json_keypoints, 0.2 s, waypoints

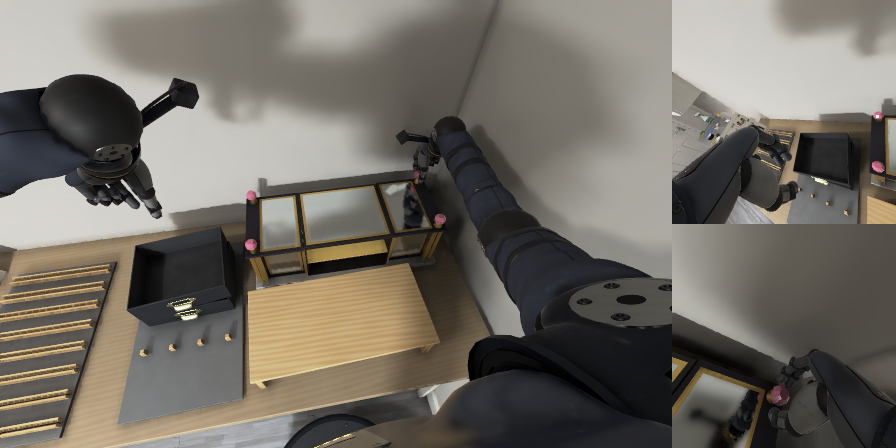R 625 -552 202, -10 5 -99, 87 -48 -11, 36, tips 15 21 124, 23 72 126, 6 72 125, -10 40 61, -22 40 55. L 530 100 475, 0 0 -100, -87 -50 0, 29, tips 15 -25 124, 24 -68 125, 7 -69 125, -10 -40 66, -21 -39 60. Base. Head -25 52. Camera 117 -33 828, 56 -26 -79, -43 -90 0
{"right": {"points": [636.5, -557.0, 321.7, 600.6, -538.1, 205.3, 649.4, -565.0, 199.4], "thumb": [14.7, 21.2, 124.4], "index": [23.5, 72.2, 125.6], "middle": [5.6, 72.4, 125.0], "ring": [-9.7, 40.2, 61.0], "little": [-21.9, 39.9, 54.7]}, "left": {"points": [530.2, 99.8, 595.0, 508.7, 88.1, 475.0, 550.8, 112.5, 475.0], "thumb": [14.6, -24.8, 124.4], "index": [23.5, -68.3, 125.5], "middle": [6.5, -68.6, 125.5], "ring": [-9.6, -40.3, 65.7], "little": [-21.5, -38.9, 59.5]}, "base": [0.0, 0.0, 0.000], "head": [-0.443, 0.907]}

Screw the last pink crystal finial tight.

{"right": {"points": [637.7, -554.4, 322.8, 603.8, -548.4, 205.7, 647.4, -555.7, 201.1], "thumb": [14.7, 27.7, 124.4], "index": [23.5, 64.2, 125.6], "middle": [6.2, 64.8, 125.0], "ring": [-9.7, 40.6, 64.9], "little": [-20.9, 39.0, 58.6]}, "left": {"points": [530.9, 100.1, 594.8, 509.2, 88.4, 474.8, 551.6, 112.9, 474.8], "thumb": [14.7, -24.9, 124.4], "index": [23.5, -68.1, 125.4], "middle": [6.4, -68.3, 125.4], "ring": [-9.6, -40.2, 65.3], "little": [-21.4, -39.0, 59.5]}}
